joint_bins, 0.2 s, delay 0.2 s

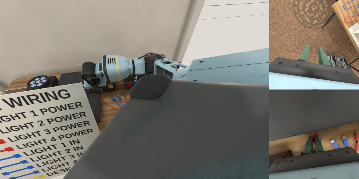R joints 83 45 -70 89 -125 86 -95, 570 -329 47, 18 -18 -97, -70 -72 0, 10. L joints 86 125 -52 118 111 -76 -1, 288 570 332, 35 0 -94, -1 -100 0, 30. Torso joints 436. Base. Head -58 48. Camera 139 -67 565, 36 -57 -74, -85 -53 0

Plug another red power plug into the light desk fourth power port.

128 128 128 126 128 127 126 1 128 128 128 128 128 128 128 70 128 128 128 128 128 128
